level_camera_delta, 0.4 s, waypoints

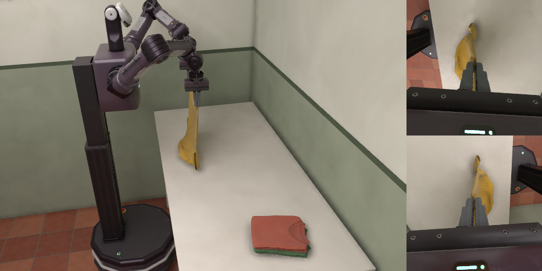R -46 733 1607, 0 100 0, -99 0 -13, 3. L -87 733 1906, 0 100 0, 99 0 14, 4. Base. Camera 1087, -1 49 87, 100 2 0

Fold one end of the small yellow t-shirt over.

R540540510500499500497 L540540510500500500501
